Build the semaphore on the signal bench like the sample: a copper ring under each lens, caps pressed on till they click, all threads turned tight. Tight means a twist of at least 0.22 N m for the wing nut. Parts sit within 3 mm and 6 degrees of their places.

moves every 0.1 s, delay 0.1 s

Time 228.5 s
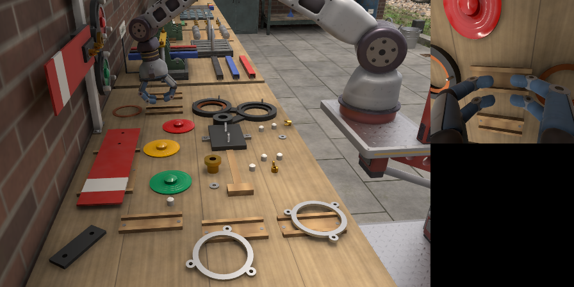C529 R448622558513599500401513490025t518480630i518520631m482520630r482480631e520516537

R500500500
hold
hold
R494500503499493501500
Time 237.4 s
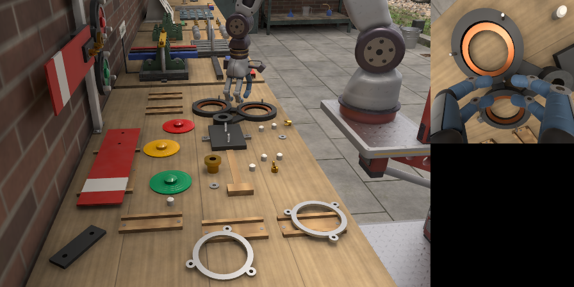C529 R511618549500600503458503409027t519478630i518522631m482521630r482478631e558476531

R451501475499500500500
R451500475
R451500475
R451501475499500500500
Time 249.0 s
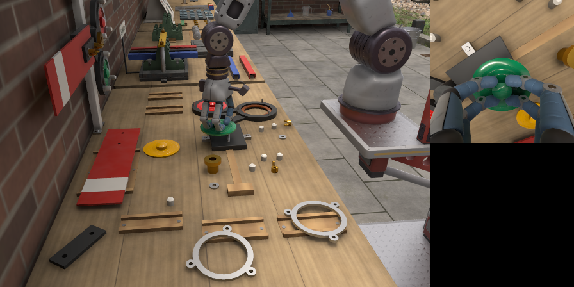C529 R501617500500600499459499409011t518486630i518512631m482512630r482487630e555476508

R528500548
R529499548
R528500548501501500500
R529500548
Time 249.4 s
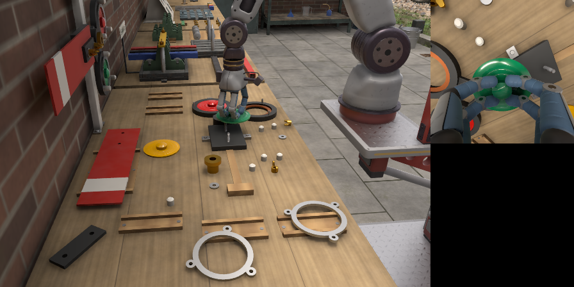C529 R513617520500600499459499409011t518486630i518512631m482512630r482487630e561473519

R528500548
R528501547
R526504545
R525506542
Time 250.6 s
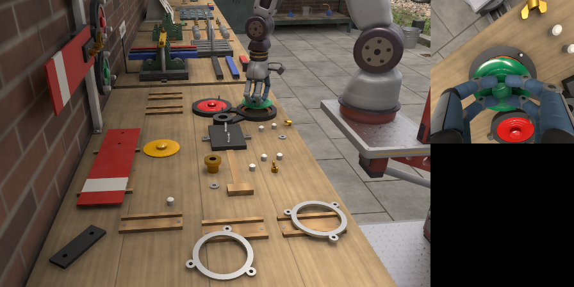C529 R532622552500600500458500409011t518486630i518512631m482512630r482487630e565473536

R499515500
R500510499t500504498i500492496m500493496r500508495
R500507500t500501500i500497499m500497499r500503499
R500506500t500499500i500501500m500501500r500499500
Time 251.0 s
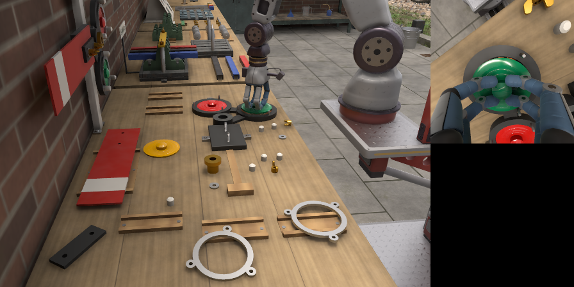C529 R531627552500600500458499409011t518486630i518512631m482512630r482487630e561476538

hold
Rt500499500i500501500r500499500
Rt500498500i500501500m500502500r500499500
R500500500t500496500i500504500m500504500r500496500
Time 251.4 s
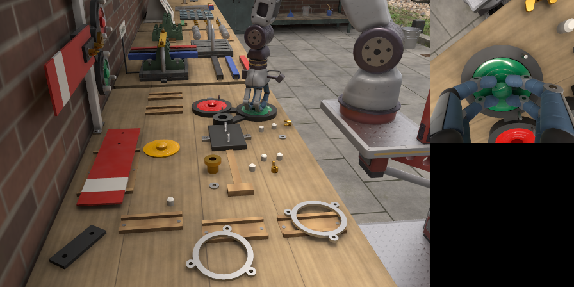C529 R531628552500600500458499409013t518485630i518514631m482513630r482486631e560476539

Rt500494500i500509500m500508500r500492500
Rt500496500i500507500m500506500r500494500
Ri500504500
R500499500
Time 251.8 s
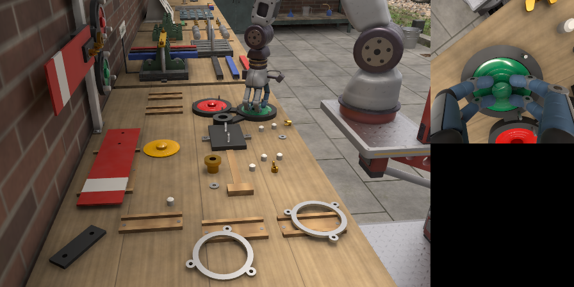C529 R531628552500600500458499409026t518479630i518521631m482520631r482479631e560476539

R500491499
R500482497t500502500i500498500m500499500r500502500
R500473487499498500500
R499470476499496500500
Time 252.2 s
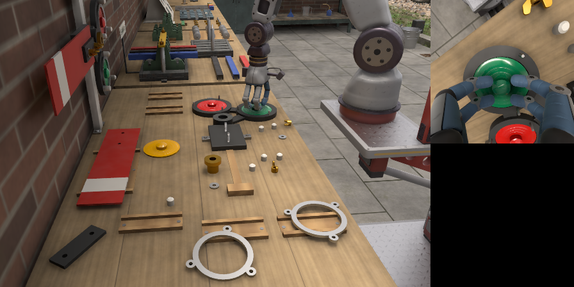C529 R531623551500600500458499409025t518480630i518520631m482520631r482480631e566472535

R499476461500494500500
R500487451500493500500
R501495445500493500500
R502498444500492500500
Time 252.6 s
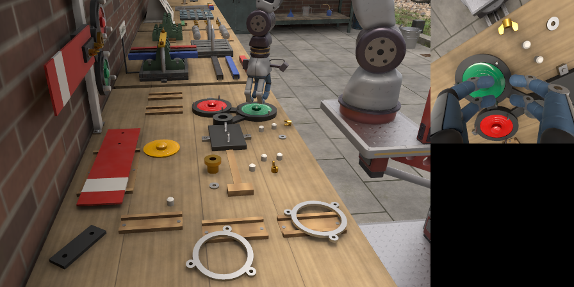C529 R531615535500600499466499406023t518481630i518519631m482520630r482481631e572467523

R503500442500492500500
R504500442499492500500
R505500443499492500500
R505500443499492500500
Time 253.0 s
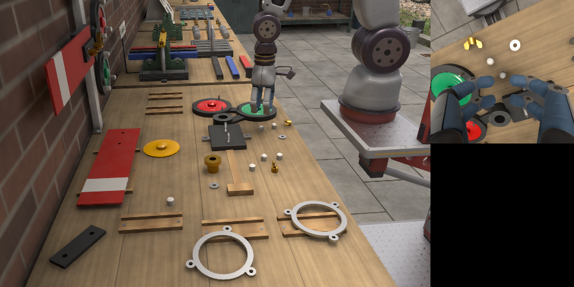C529 R532614511500600500477500403023t518481630i518519631m482520630r482481631e573467511

R506501442499492500500
R507501442499492500500
R507500443500492499500
R507500443500492499500
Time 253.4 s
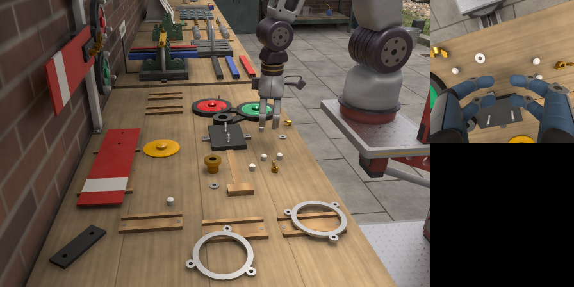C529 R535615488499600500488500401023t518481630i518519631m482520630r482481631e574467500

R508500443499492500500
R509501443499492500500
R509500443499492500500
R509501443499492500500
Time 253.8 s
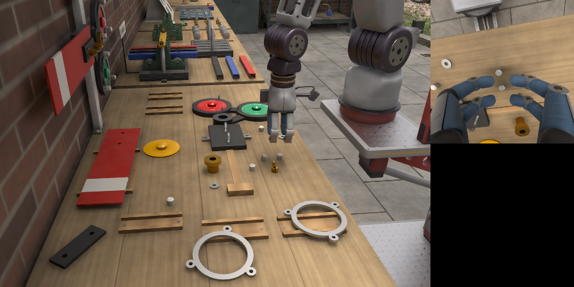C529 R539615465500600501499501400023t518481630i518519631m482520630r482481631e576469488

R510500443499492500500
R509501443499492499500
R509501444499492499500
R510504445500492500500
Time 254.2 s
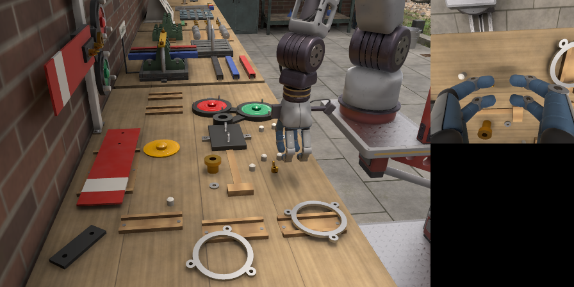C529 R543615438500600500512500401023t518481630i518519631m482520630r482481631e577473476

R510508448500492500500
R509513453499493500500
R506516467499495500500
R504516480499497500500
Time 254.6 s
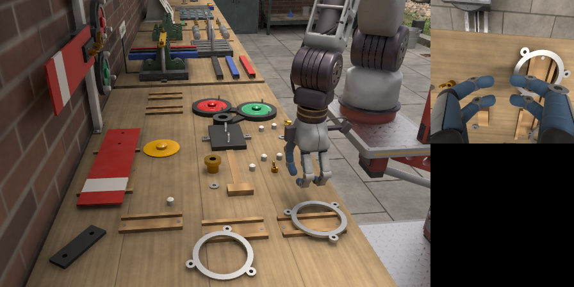C529 R547618421500600500521500402023t518481630i518519631m482520630r482481631e577479463

R502511491
hold
hold
hold
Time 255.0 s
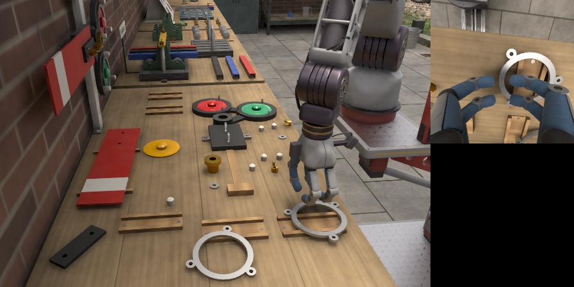C529 R547622417500600500522500403023t518481630i518519631m482520630r482481631e576481461

R500508499
R500516498500499500500
R500518499
R500513500t500501500i500498500m500498500r500502500
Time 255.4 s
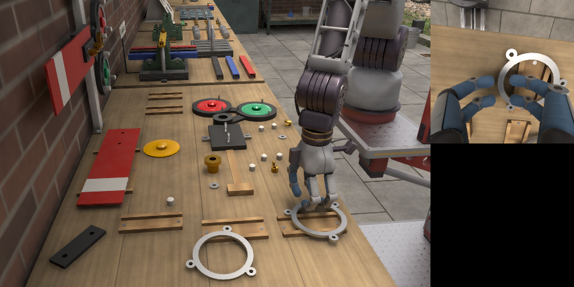C529 R547627417500600500523500403023t518481630i518519631m482520630r482481631e574483458

R500508500t500504500i500495500m500495500r500505500
R500504500i500495500r500505500
Rt500504500i500495500m500495500r500505500
Rt500503500i500495500m500495500r500505500
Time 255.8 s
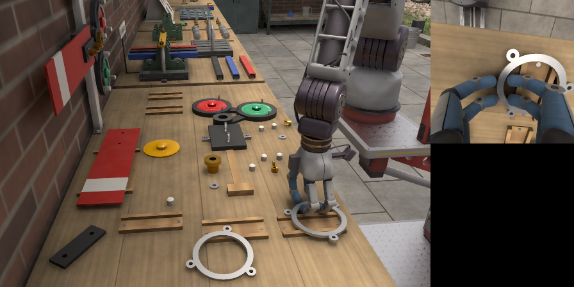C529 R547629417500600500523500403014t518485630i518514631m482515631r482486631e573485456

Rt500503500i500495500m500495500r500505500
Rt500503500i500495500m500495500r500505500
Rt500504500i500494500m500495500r500505500
Rt500504500i500500499m500500499r500500499
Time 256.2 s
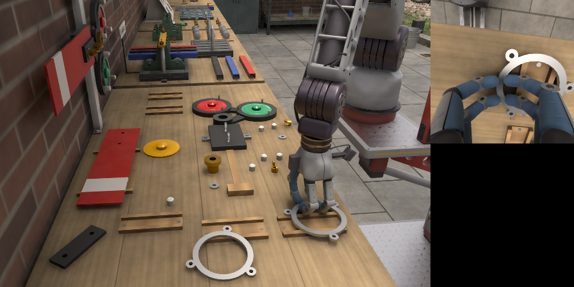C529 R547629417500600500523500403006t518488631i518510632m482511632r482489632e573485457

Rt500501499i500497498m500497498r500504498
Rt500503497i500492495m500493495r500508495
R500499500t500505496i500488493m500489494r500511494
R499491501i500488492m500488493r500512493
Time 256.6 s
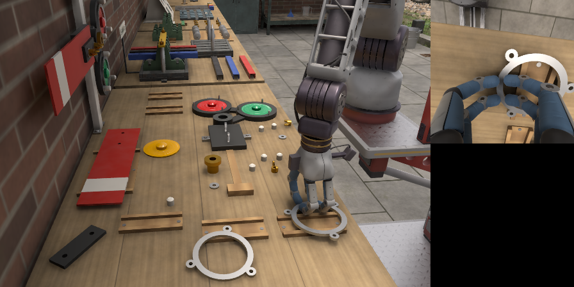C529 R547629417500600500523500403005t518488631i518510631m482511631r482489631e573485457

R498481505
R493473516500499500500
R489472528500498500500
R484478540500497500500
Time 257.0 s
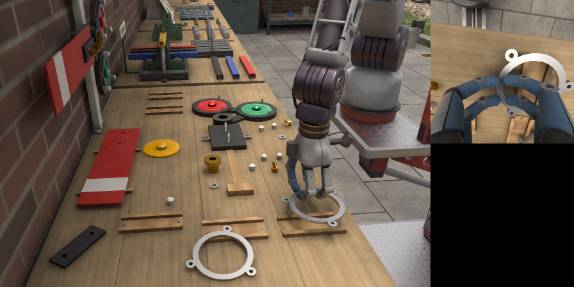C529 R544618425500600499525500403005t518489630i518510631m482511631r482489631e576478465

R481486547500496499500
R479493552501496499500
R479496554501496500500
R479498554500496500500
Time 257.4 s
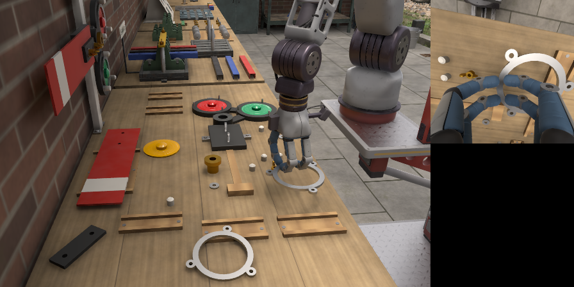C529 R537616443500600500530500405005t518489630i518510631m482511631r482489631e573473478

R479500555500497500500
R478500554500497501500
R478500554501496501500
R479500554501496500500
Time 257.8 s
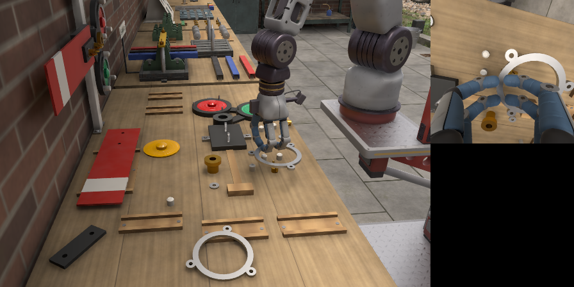C529 R528616466500600499535499406005t518489630i518510631m482511631r482489631e569471490

R478500554500496500500
R478500554500496500500
R478500554501496500500
R478500554501496500500
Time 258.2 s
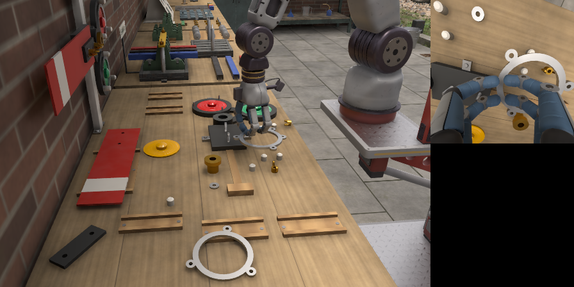C529 R519616488501600499540499408005t518489630i518510631m482511631r482489631e564471501

R478500554501496501500
R478500554500496501500
R478500554500497500500r500511494
R477500555501497500500
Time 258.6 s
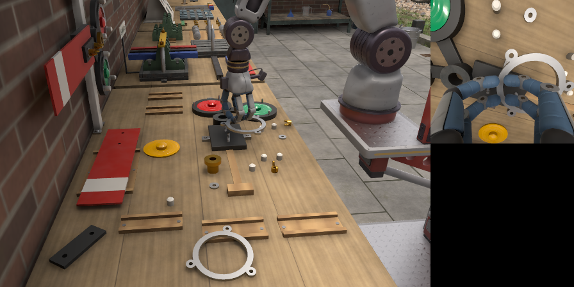C529 R510616510500600499545499411005t518489630i518510631m482511631r482489631e560473512

R478500554501496500500
R478500554501496500500
R478500554500496500500
R478500554500496500500
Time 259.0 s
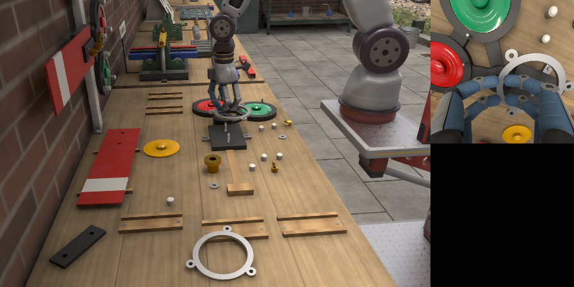C529 R501616533500600499549499413005t518489631i518510631m482511631r482489631e555476524

R478500554500496500500
R478501553501496500500
R479503553501497501500
R479506551501497501500
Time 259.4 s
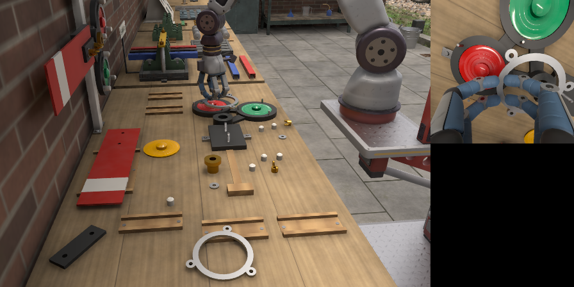C529 R492616554500600500554500416005t518489631i518510631m482511631r482489631e550482535

R481509547500497500500
R486511534500497500500
R491511521
R496508510
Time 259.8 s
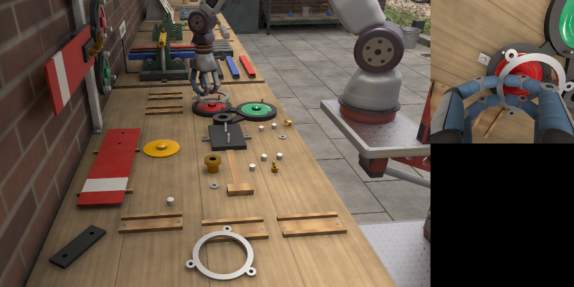C529 R486620569500600499557499418005t518489631i518510631m482511631r482489631e545488544

R498505505
R499501502
hold
hold
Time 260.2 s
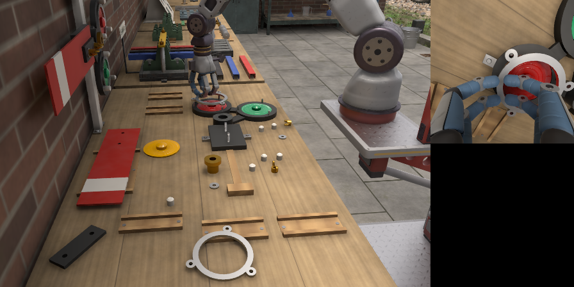C529 R486621571500600500557500418005t518489631i518510631m482511631r482489631e544490544

hold
R501501500
R501503499500501500500
R501508499
R500512500t500504497i500491494m500490494r500508496
R500513500t500502499i500497498m500497498r500503499
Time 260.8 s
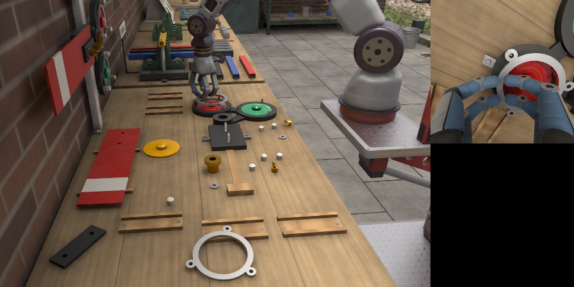C529 R486624571500600500556500417005t518489631i518510631m482511631r482489631e543491545

R500510500t500499500i500501500m500501500r500499500
R500506500
R500503500t500498500i500501500m500501500
Ri500502500m500502500r500498500
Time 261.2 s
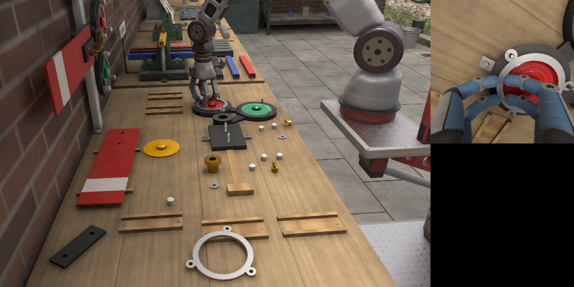C529 R486627571500600500556500417007t518488630i518511631m482512631r482489631e541492546

Rt500497500i500504500m500504500r500496500
Rt500497500i500504500m500504500r500496500
hold
Ri500502500
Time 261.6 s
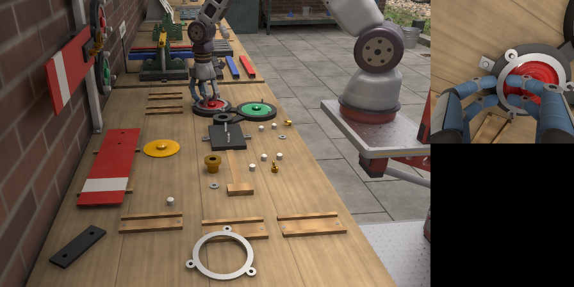C529 R486627571500600500556500417014t518484631i518514631m482516631r482485631e541493546

R500498500
R500491499i500502501
R500482496t500499500i500503500m500501500r500498500
R501473487500502500500t500497500i500505500m500503500r500496500
R501469476500503500500i500504499m500503499
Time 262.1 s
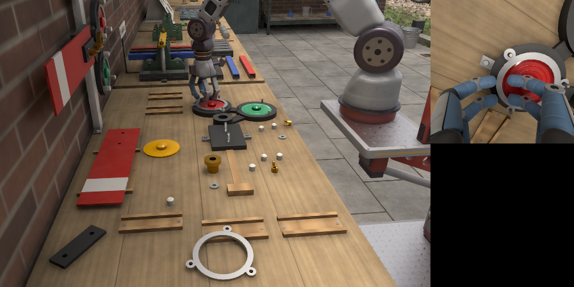C529 R486622570500600500556500417017t518483630i518517631m482517631r482483631e545489543

R502473463500504500500
R503482453501505499500
R504490447501506499500r500500499
R504495444501506500500
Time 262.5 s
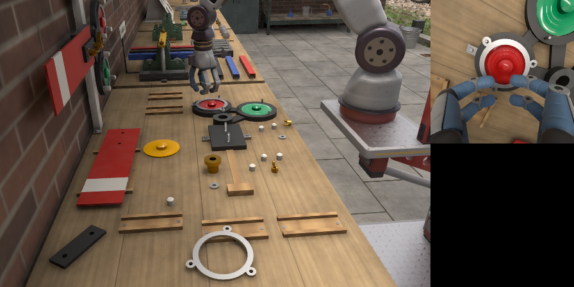C529 R487613554500600501551501414023t518481630i518520631m482519630r482481631e549482532

R504498444500506500500
R504499443500506500500i500499500
R503500443500506500500
R503500442501506500500
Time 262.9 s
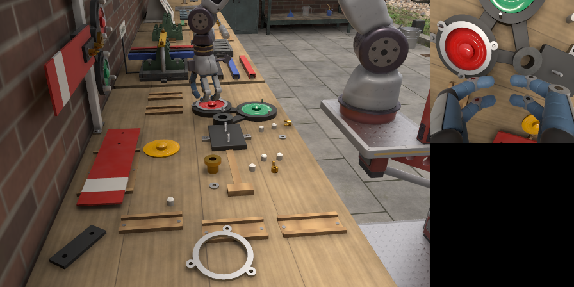C529 R489612531500600502543502410023t518481631i518520631m482520630r482481630e551479520

R504501442501506500500
R504500443501506500500
R503500443500506501500
R503500443500506501500
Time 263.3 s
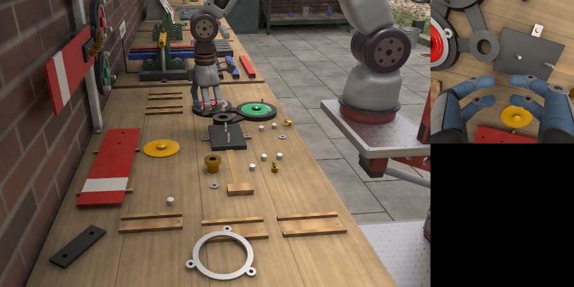C529 R490612507500600504535504406022t518481631i518519630m482520630r482481630e552478508

R504500443500506500500
R503500443500506500500
R503500442500506500500
R504500443501506500500
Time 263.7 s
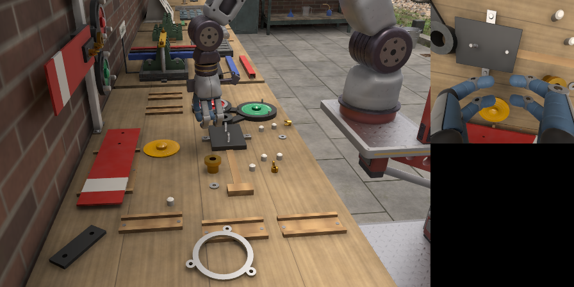C529 R491612484500600504527504404022t518481631i518519630m482520630r482481630e552479496

R503500443501506500500
R503500443500506501500
R503501442500506501500
R504500443500506500500
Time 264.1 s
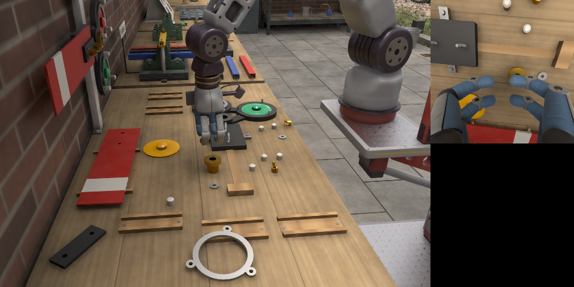C529 R493612460499600506518506402022t518481631i518519630m482520630r482481630e552483484

R503500443501506500500
R503500443501506501500
R503501442500506501500
R504500442500506501500
